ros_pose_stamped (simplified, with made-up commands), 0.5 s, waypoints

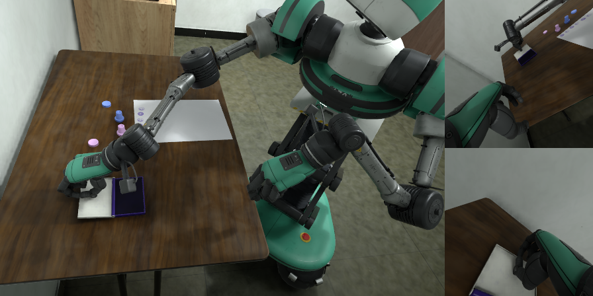R 736 -364 12, 14 -16 -98, 69 -69 21, 0, tips 17 41 105, 19 54 108, 7 45 63, -10 43 56, -22 42 51. L 494 -8 110, -1 0 -100, -75 66 1, 38, tips 15 -20 124, 24 -73 125, 6 -73 125, -10 -40 66, -21 -39 60. Camera 965 86 655, -65 -32 -69, -57 81 16
right_pose: {position: {x: 0.7359, y: -0.3638, z: 0.0124}, orientation: {x: 0.919, y: 0.380, z: 0.035, w: 0.099}}
right_gripper: {position: 0.0000}
right_thumb: {thumb_x: 0.0175, thumb_y: 0.0409, thumb_z: 0.1053}
right_index: {index_x: 0.0189, index_y: 0.0537, index_z: 0.1075}
right_middle: {middle_x: 0.0065, middle_y: 0.0448, middle_z: 0.0625}
right_ring: {ring_x: -0.0105, ring_y: 0.0427, ring_z: 0.0560}
right_little: {little_x: -0.0221, little_y: 0.0421, little_z: 0.0508}
left_pose: {position: {x: 0.4942, y: -0.0083, z: 0.1099}, orientation: {x: 0.409, y: -0.912, z: -0.002, w: 0.002}}
left_gripper: {position: 0.0382}
left_thumb: {thumb_x: 0.0150, thumb_y: -0.0199, thumb_z: 0.1242}
left_index: {index_x: 0.0239, index_y: -0.0734, index_z: 0.1254}
left_middle: {middle_x: 0.0058, middle_y: -0.0728, middle_z: 0.1253}
left_ring: {ring_x: -0.0097, ring_y: -0.0401, ring_z: 0.0664}
left_little: {little_x: -0.0215, little_y: -0.0390, little_z: 0.0599}

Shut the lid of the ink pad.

right_pose: {position: {x: 0.7234, y: -0.3519, z: 0.0543}, orientation: {x: 0.840, y: 0.379, z: 0.151, w: 0.357}}
right_gripper: {position: 0.0003}
right_thumb: {thumb_x: 0.0185, thumb_y: 0.0467, thumb_z: 0.1022}
right_index: {index_x: 0.0200, index_y: 0.0488, index_z: 0.1050}
right_middle: {middle_x: 0.0065, middle_y: 0.0446, middle_z: 0.0632}
right_ring: {ring_x: -0.0107, ring_y: 0.0429, ring_z: 0.0558}
right_little: {little_x: -0.0217, little_y: 0.0422, little_z: 0.0509}
left_pose: {position: {x: 0.4940, y: -0.0082, z: 0.1098}, orientation: {x: 0.409, y: -0.912, z: -0.002, w: 0.002}}
left_gripper: {position: 0.0383}
left_thumb: {thumb_x: 0.0151, thumb_y: -0.0199, thumb_z: 0.1242}
left_index: {index_x: 0.0238, index_y: -0.0736, index_z: 0.1254}
left_middle: {middle_x: 0.0058, middle_y: -0.0730, middle_z: 0.1253}
left_ring: {ring_x: -0.0098, ring_y: -0.0400, ring_z: 0.0667}
left_little: {little_x: -0.0205, little_y: -0.0390, little_z: 0.0599}
